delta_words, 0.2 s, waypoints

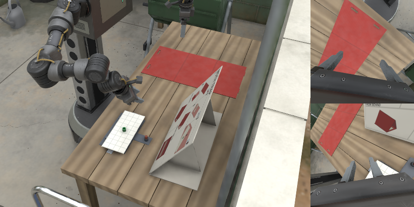R -64 954 1011, 47 76 45, 39 27 -88, 40. L 144 878 1426, -4 100 0, 6 0 100, 110. Base. Camera 1872, 1 70 71, 100 -1 0

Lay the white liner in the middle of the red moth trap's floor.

R right 25 down 5 tipnear 9 ccw 9 tipleft 3 L right 23 down 12 ccw 25 B500500500
